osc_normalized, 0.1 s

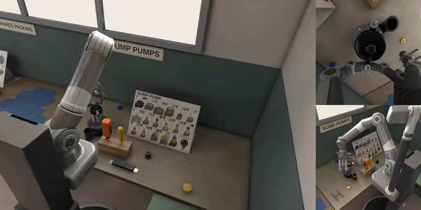R 526 199 171, -3 3 -100, -78 63 4, 10, tips 0 -19 157, 30 95 176, 0 14 159, -30 95 176. Base. Camera -397 -571 1029, 76 28 -59, 37 -93 4

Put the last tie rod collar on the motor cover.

[0.000, 0.000, 0.000, 0.000, 0.000, 0.000, 1.00, 0.000, -0.010, 0.005, 0.000, 0.000, 0.000, 0.000, 0.008, 0.008, 0.000, 0.000, 0.000, 0.000, 0.000, 0.000]
